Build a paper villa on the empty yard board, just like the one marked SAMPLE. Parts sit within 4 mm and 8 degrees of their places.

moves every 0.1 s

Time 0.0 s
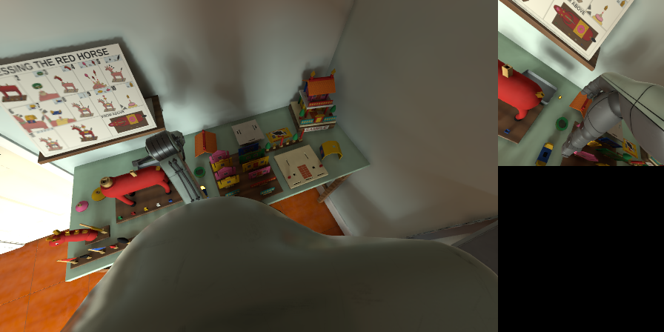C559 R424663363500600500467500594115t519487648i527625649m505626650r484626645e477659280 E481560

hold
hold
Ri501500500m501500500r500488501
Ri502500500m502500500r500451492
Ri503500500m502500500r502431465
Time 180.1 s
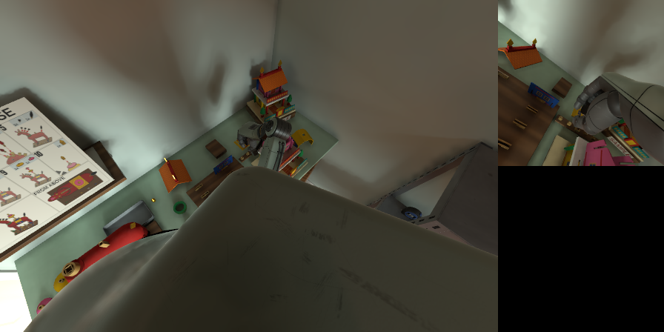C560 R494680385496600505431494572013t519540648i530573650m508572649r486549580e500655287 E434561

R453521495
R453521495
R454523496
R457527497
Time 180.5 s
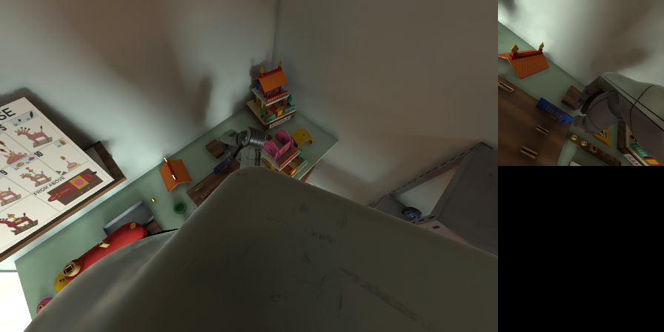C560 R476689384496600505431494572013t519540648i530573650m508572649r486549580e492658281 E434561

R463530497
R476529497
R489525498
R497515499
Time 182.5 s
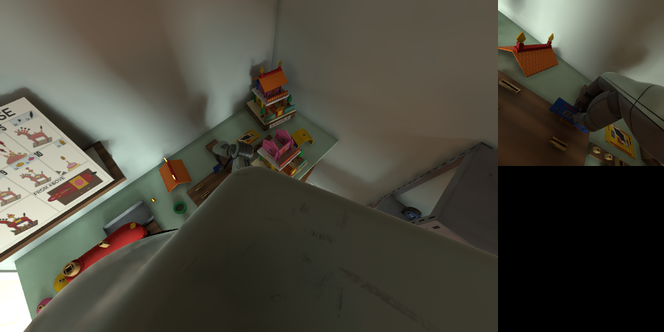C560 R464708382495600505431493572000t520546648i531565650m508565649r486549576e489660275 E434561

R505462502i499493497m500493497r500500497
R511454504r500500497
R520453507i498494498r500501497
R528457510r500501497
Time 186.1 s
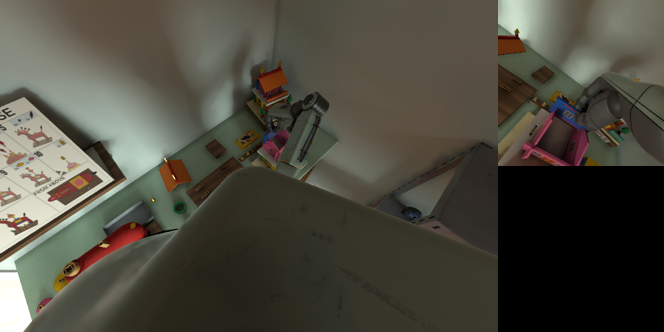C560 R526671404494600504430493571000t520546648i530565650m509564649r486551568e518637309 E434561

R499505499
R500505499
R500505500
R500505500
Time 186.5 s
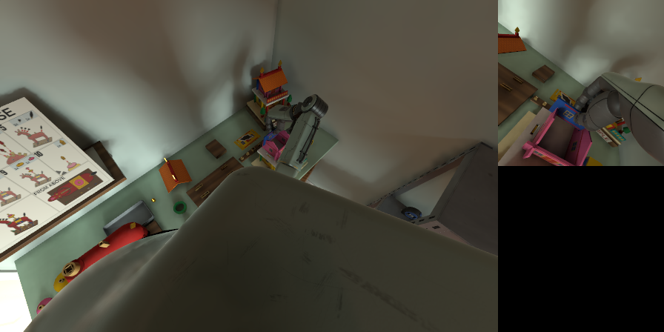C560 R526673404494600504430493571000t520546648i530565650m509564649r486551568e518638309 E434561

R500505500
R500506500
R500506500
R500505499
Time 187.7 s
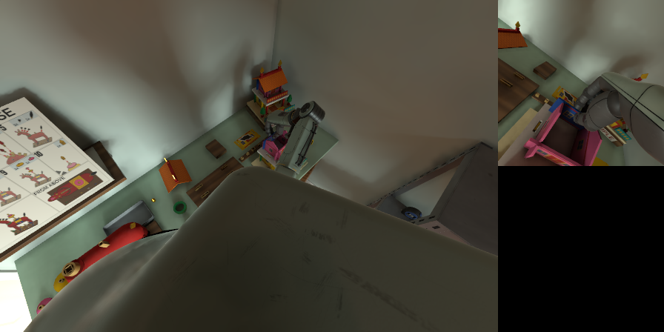C560 R526680404494600504430493571000t520546648i530565650m508565650r486551568e517639308 E434561

R500505500
R500506500
R500506499
R500505499
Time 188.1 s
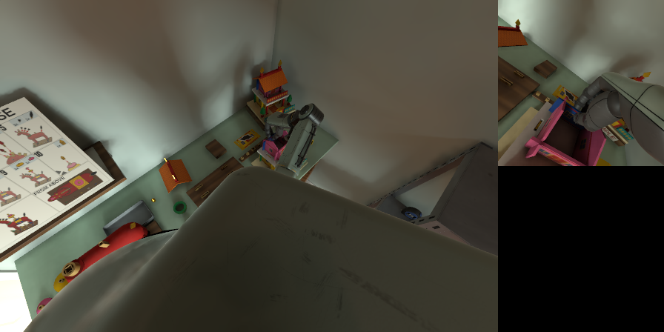C560 R526683404494600504430493571000t520546648i530565650m508565650r486551568e517639307 E434561

R500504500
R500503500
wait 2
R500500500t500506498i500497499m500497499
Rt500499500i500499500m500499500
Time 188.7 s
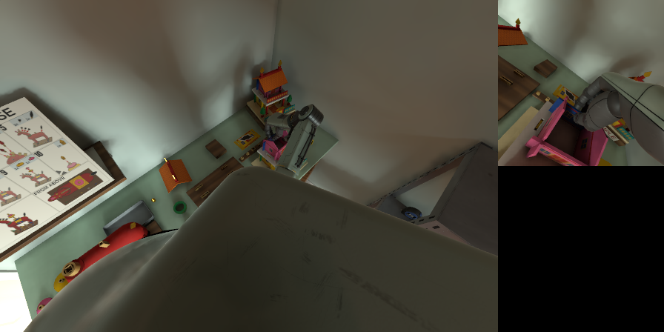C560 R526684404494600504430493571000t519546648i530565650m508565650r486551568e517639307 E434561

Ri500501500m500501500
hold
R500500500t500500499i500502500m500502500
Rt500499500
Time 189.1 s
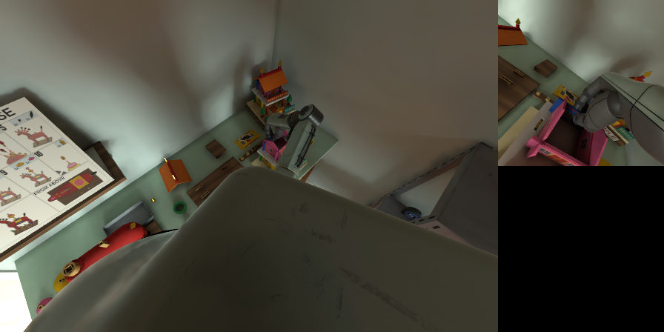C560 R526684404494600504430493571003t519545648i530566650m508566650r486551568e517639307 E434561

Rt500495500i500505500m500505500r500500501
Ri500505500m500506500r500498505
Rr500499506
R500497500i500502500r500499507
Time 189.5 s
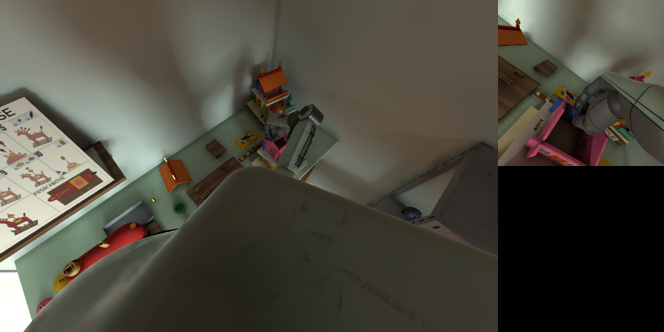C560 R526684404494600504430493571012t519540648i530571650m508572650r486550571e517639307 E434561

R500487500t500500501r500499506
R497475499t500498501i500503500m500502500r500499505
R485468496t500495500i500506500m500505500r500499503
R472468492500499500500t500493500i500507500m500507500
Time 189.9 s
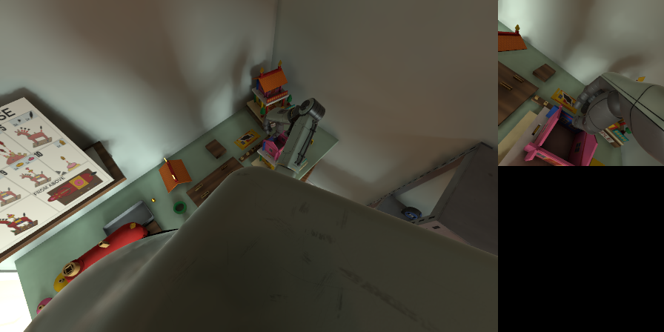C560 R524674403494600504430493571018t519538649i530575650m508575650r486549579e516639307 E434561

R464481490499492500500t500495500m500505500
R462496490499485500500
R458505490500482500500
R454509488500482500500
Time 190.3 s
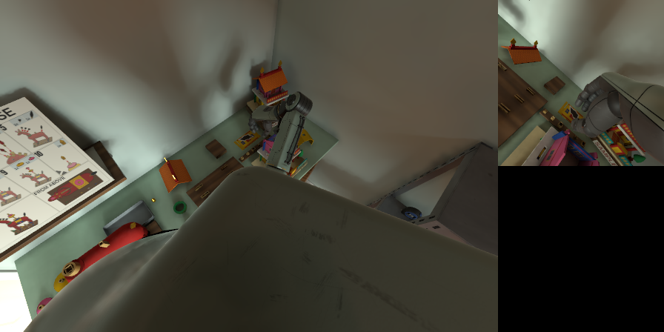C560 R507670399495600504418493557028t519533649i530580650m508580650r486548579e510642307 E434561

R450510487499482500500
R448510486499483501500
R448510487500484501500
R449510487500485500500
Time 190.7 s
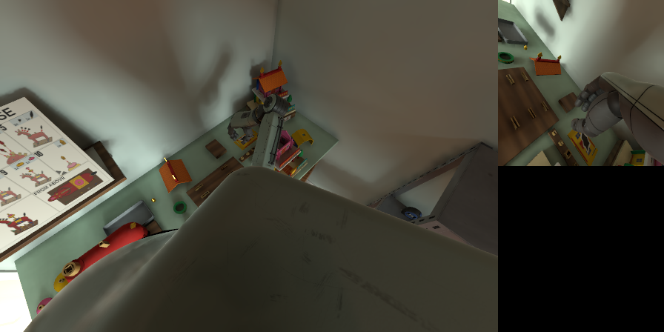C560 R485675393494600502406494534028t519533649i530580650m508580650r486548579e501644306 E434561

R449510486500485500500
R449510486500484501500
R449510486499484501500
R449510487500484500500
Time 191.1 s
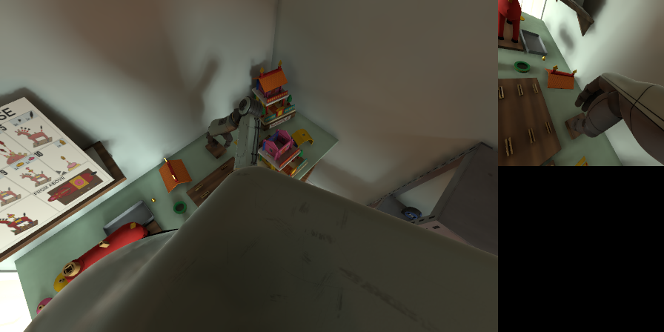C560 R462679386494600500401494511028t519533649i530580650m508580650r486548579e491646305 E434561

R449510487500485500500
R449510487500485501500
R448509487500484501500
R448509487500484500500
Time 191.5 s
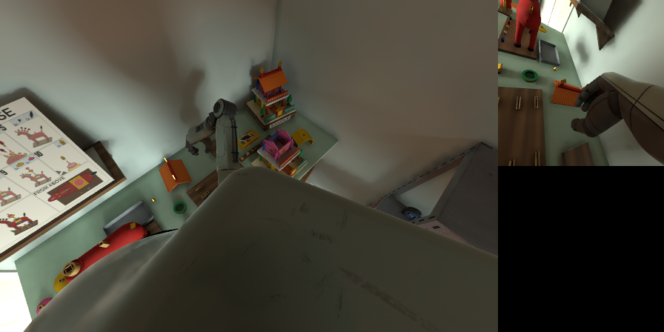C560 R440684380495600499401495487028t519533649i530580650m508580650r486548579e481645306 E434561

R449509487500485500500
R450510487500484501500
R455509488500481501500
R460507489500480500500
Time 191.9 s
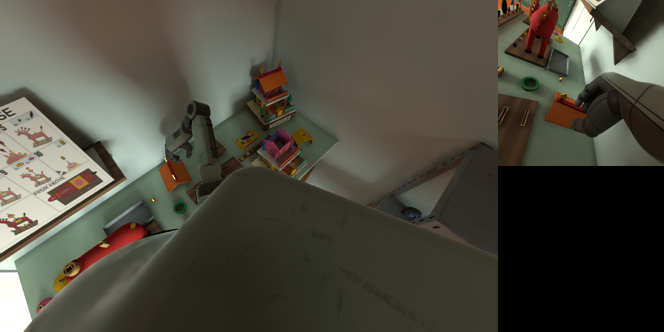C560 R418688375495600498408495461028t519533649i530580650m508580650r486548579e470640310 E434561

R459509489500485500500
R459513489501491501500
R469517492
R482518495
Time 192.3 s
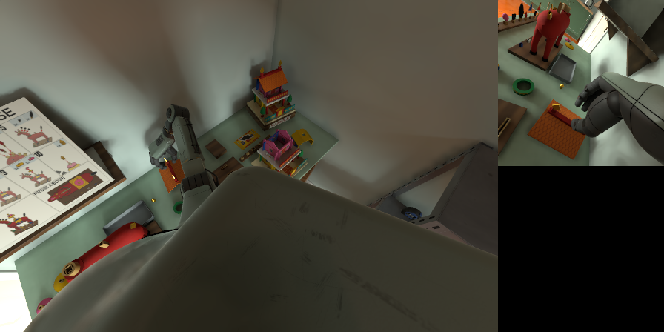C560 R402694370496600497415495447028t519533649i530580650m508580650r486548579e461635313 E434561

R493512498
hold
R500500500500500500500
hold
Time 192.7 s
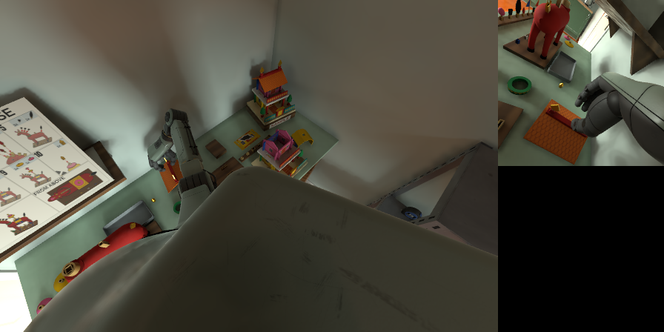C560 R400697369496600497415495447028t519533649i530580650m508580650r486548579e459635313 E434561

hold
R500511500
R500522500500500501500
R500527499
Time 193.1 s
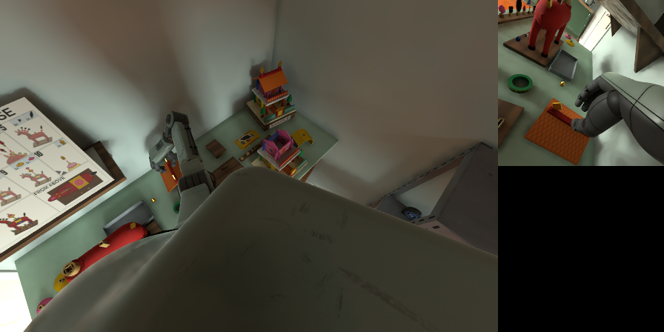C560 R399702369495600497415495447028t519533649i530580650m508580650r486548579e459634314 E434561

R500527500t500503500i500498500m500498500
R500527500t500506500i500495500m500495500
R500523500m500495500
R500513500t500505500i500495500m500495500
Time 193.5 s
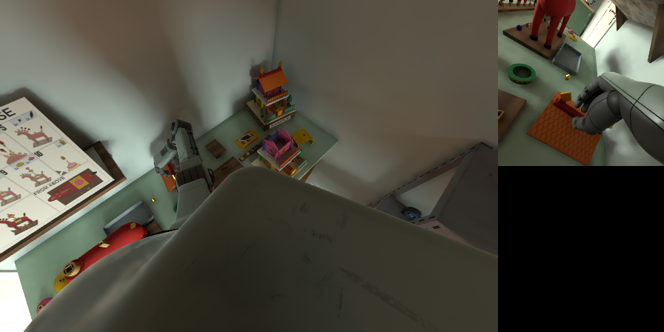C560 R399712369495600497415494447021t519537649i530577650m508577650r486548579e458630317 E434561

Rt500504500i500495500m500495500
Rt500504500i500495500m500495500
Rt500505500i500495500m500495500
Rt500503499i500498499m500498499
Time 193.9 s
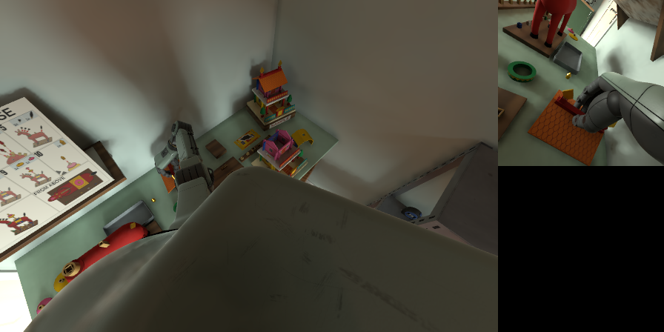C560 R399714369495600497415494447012t519541649i531571650m508571650r486548579e458630317 E434561

Rt501510496i499496498m500496497r500500498
Rt502517494i499493497m499493496r500500496
R500500500t502519493i499491497m499492496
Rt502518494r500500497
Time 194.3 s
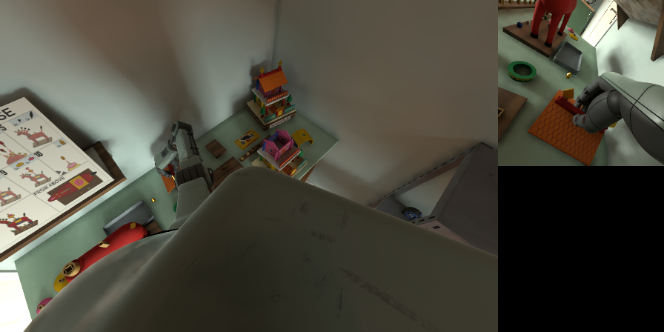C560 R399714369495600497415494447009t520542648i531571650m508571649r486548576e458630317 E434561

Ri498491497r500500497
R500498500r500500497
R501487500r500501497
R504475501r500501497
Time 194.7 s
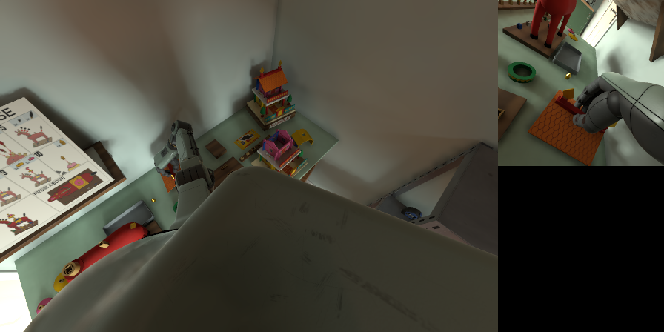C560 R399713369495600497415494447009t519543648i530570650m508570649r486549573e458631316 E434561

R516467503
R530465505r500501497
R540469506499502500500
R544472508499505500500
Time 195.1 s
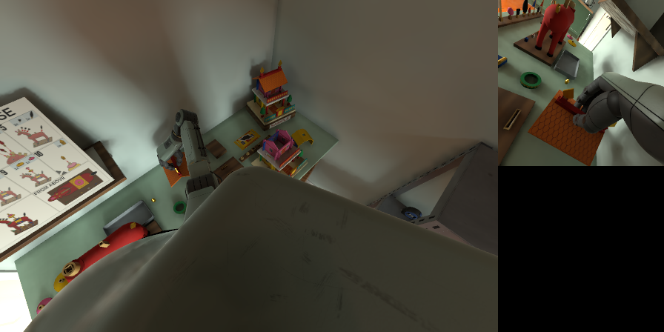C560 R411698372495600498415494448009t519543648i530570650m508570649r486550569e465638312 E434561

R544476508499512499500r500502499
R543480507499520499500
R545481507499523500500
R548479508499522500500
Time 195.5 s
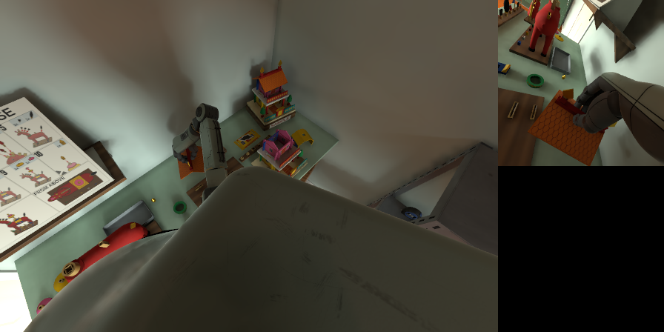C560 R430688375494600499404494472009t519543648i530570650m508570649r486552568e477645306 E434561

R550479509499519499500
R550480509499516499500
R550480509500515500500
R549480509500514500500
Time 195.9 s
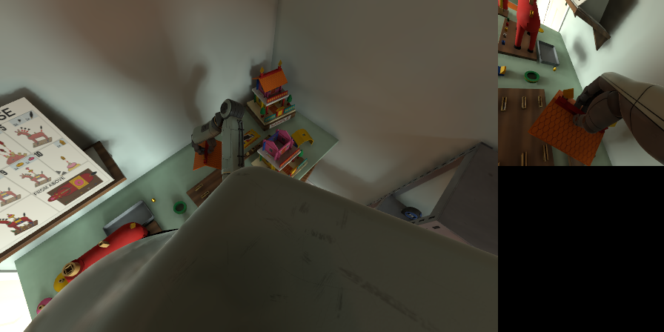C560 R452678379494600500400494498009t519543648i530570650m508570649r486552568e487647303 E434561

R549479509499514499500
R549479510499514499500
R550479509500514499500
R549479509500514499500
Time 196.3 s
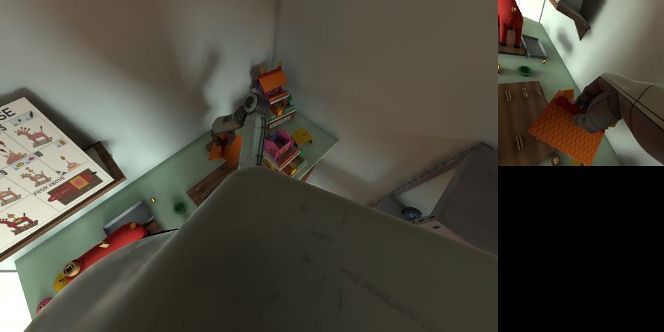C560 R474669384494600501402494520009t519543648i530570650m508570649r486552568e496647303 E434561

R549479509500515499500
R549479509500515500500
R548480509500516500500
R546481508500520499500
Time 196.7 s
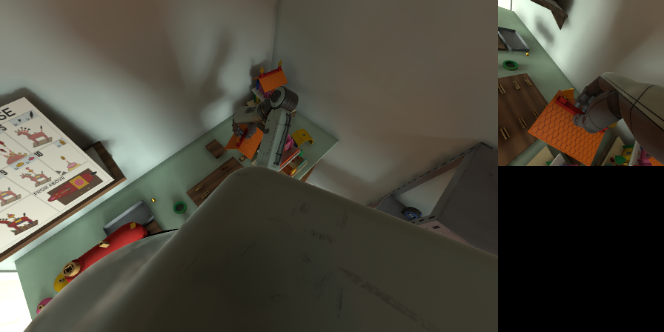C560 R495660388494600503410493542009t519543648i530570650m508570649r486552568e506644305 E434561

R542484507499524499500
R539486507500526499500
R541490508500520499500
R547494509
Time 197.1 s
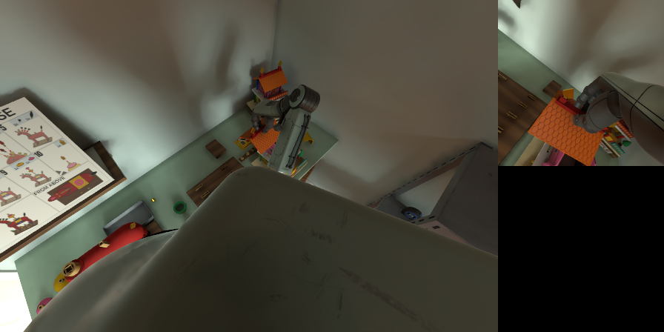C560 R514654392496600503429494570009t519543648i530570650m508570649r486552568e512643305 E434561

R548506509
R542523508
R527532505
R511530502501501499500
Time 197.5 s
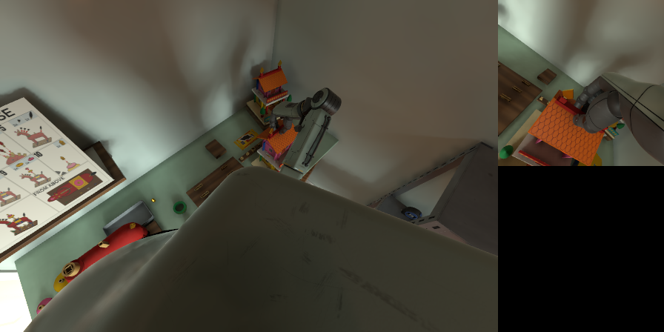C560 R530660395495600503430495571009t519543648i530570650m508570649r486552568e520639306 E434561

R502521500
R499509499
hold
hold
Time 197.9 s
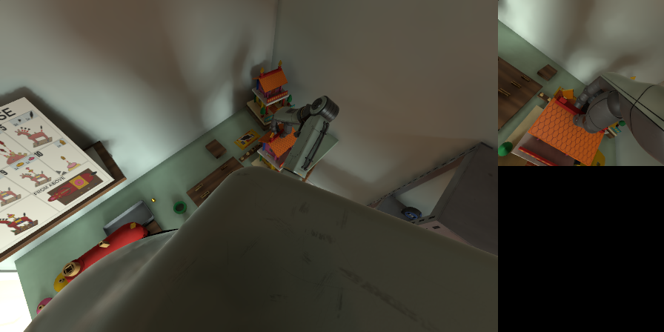C560 R532667395496600504431495572009t519543648i530570650m508570649r486552568e520640304 E434561

hold
R499501500500499500500
R500502499501499501500
R500503499t501517494
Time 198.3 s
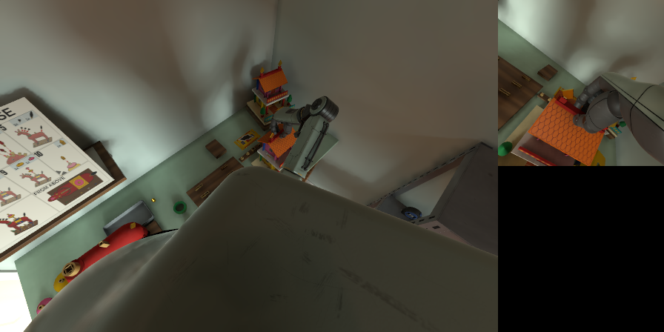C560 R532668395496600504430494571009t519543648i530570650m508570649r486552568e520641304 E434561

R500504500
R500504500
R500504500
R500504500
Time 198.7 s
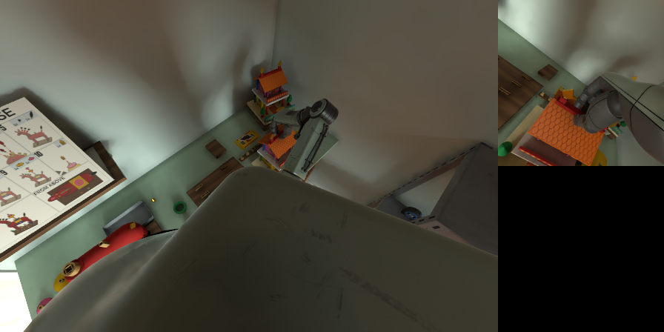C560 R532670395495600505430493571009t519543648i530570650m508571649r486552568e519641303 E434561

R500504500
R500503500
hold
hold
